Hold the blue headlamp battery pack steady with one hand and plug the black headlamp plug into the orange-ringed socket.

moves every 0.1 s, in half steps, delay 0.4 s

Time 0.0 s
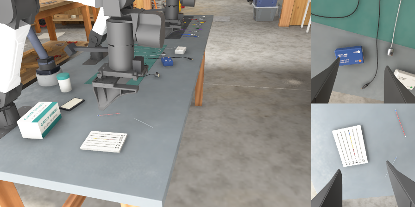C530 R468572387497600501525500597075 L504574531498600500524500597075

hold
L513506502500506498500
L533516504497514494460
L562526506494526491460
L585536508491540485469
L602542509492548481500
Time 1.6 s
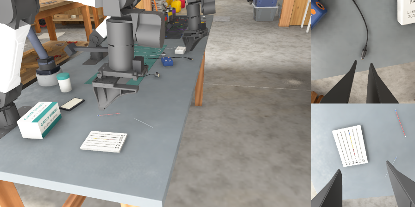C530 R468572387497600501525500597075 L539588533518598488573495569022

L500510498
L499522494
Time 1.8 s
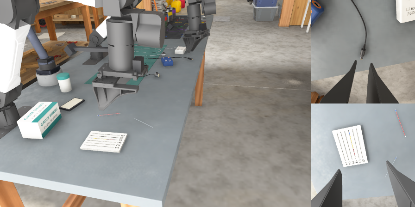C530 R468572387497600501525500597075 L539589533518598488573495568022

L497534496500500502500
L497542496
L497538496
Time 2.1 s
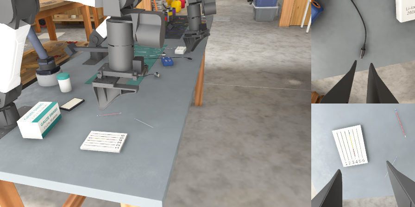C530 R468572387497600501525500597075 L539589533518598488573495568022

L497530496
L495522497
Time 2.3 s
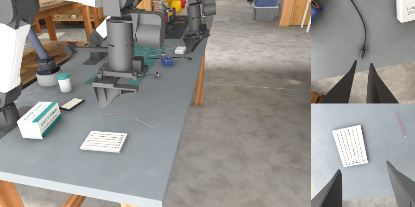C530 R468572387497600501525500597075 L539590533518598488574495568022

L493516497500500502500
hold
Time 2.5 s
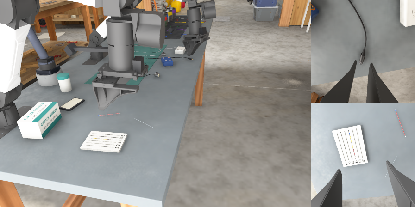C530 R468572387497600501525500597075 L539594533517598488574495568022

L491514498501500504500
L493512497501500504478
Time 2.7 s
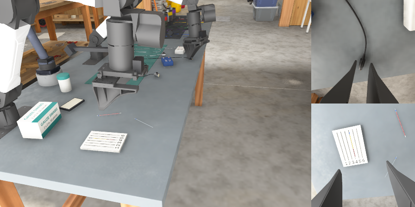C530 R468572387497600501525500597075 L539597533517598488574495568022

L493512497
hold
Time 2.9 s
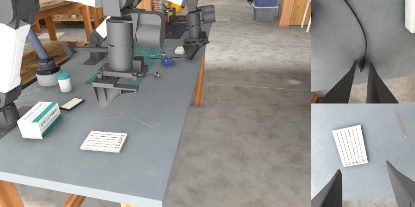C530 R468572387497600501525500597075 L539597533517598488573495568022

hold
hold
hold
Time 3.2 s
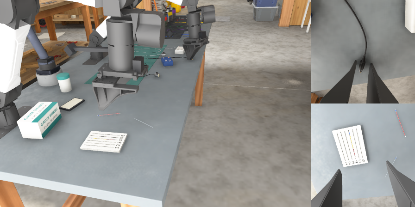C530 R468572387497600501525500597075 L539597533517598488573495568011

R501502506498500498500 L491482498500500502500
R505502513496500499500 L485452497
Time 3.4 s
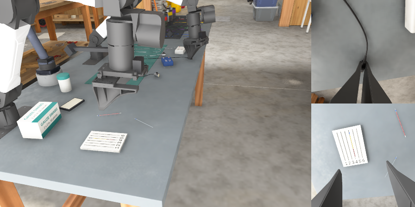C530 R468572387497600501525500597075 L539597533517598488573495568007

R506504521493500497500 L461422487500496500500
R508504529493500497500 L434408476500492498500
R508506531491502496500 L408418467499488496500
R508506531491502496460 L392446460500486498500
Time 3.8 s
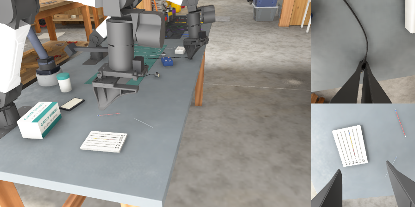C530 R469573387498600500525500597075 L539596533517598489573495568007

R509504533491502496460 L392480440500486500500
R509504533491500496460 L409500418500488502500
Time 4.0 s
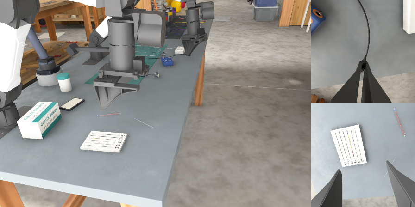C530 R469573389498600498525502597075 L535591532515598489573496568007

R508504531491500494471 L424510395498488502500
R508504531493502493500 L436510382498488500500
